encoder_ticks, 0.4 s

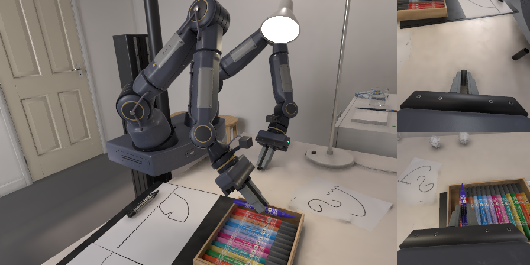R joints -35 58 -55 126 146 42 39, 502 -216 798, 68 8 -73, 11 -99 0, 13. L joints 5 51 -1 112 42 33 37, 387 58 758, -11 -66 -74, -98 17 0, 12. Torso joints 467. Camera 710 -701 1179, -59 74 -34, 80 60 -7
1646,2711,1422,3482,3705,2528,2489,13,2108,2629,2040,3326,2521,2422,2470,12,467

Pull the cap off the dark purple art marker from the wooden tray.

1660,2741,1429,3476,3721,2551,2485,0,2109,2629,2041,3327,2521,2422,2469,45,466
